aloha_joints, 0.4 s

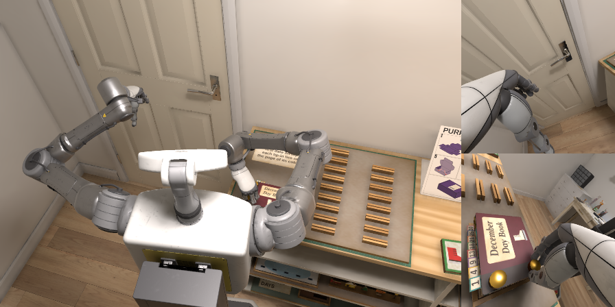R joints 71 29 -91 83 -82 97 33, 449 -90 93, 1 -1 -100, -82 -58 0, 18, tips 16 33 134, 25 68 136, 6 67 135, -11 46 61. L joints 39 69 -19 131 60 -94 55, 585 336 397, 0 0 -100, -100 0 0, 104, tips 9 10 133, 25 -112 135, 7 -113 135, -11 -113 131. Torso joints 822. Base. Camera -467 -243 1523, 61 14 -78, 15 -99 -6
[0.689, 1.196, -0.324, 2.282, 1.048, -1.642, 0.959, 1.00, 0.009, 0.010, 0.133, 0.025, -0.112, 0.135, 0.007, -0.113, 0.135, -0.011, -0.113, 0.131, 1.237, 0.503, -1.594, 1.446, -1.436, 1.698, 0.575, 0.17, 0.016, 0.033, 0.134, 0.025, 0.068, 0.136, 0.006, 0.067, 0.135, -0.011, 0.046, 0.061, 0.822, 0.000, 0.000, 0.000]

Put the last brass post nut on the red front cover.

[0.685, 1.197, -0.323, 2.283, 1.048, -1.640, 0.958, 1.00, 0.009, 0.010, 0.133, 0.025, -0.112, 0.135, 0.007, -0.113, 0.135, -0.011, -0.113, 0.131, 1.047, 0.686, -1.401, 1.479, -1.266, 1.414, 1.204, 0.03, 0.013, 0.041, 0.131, 0.024, 0.062, 0.134, 0.007, 0.065, 0.134, -0.011, 0.046, 0.060, 0.823, 0.000, 0.000, 0.000]
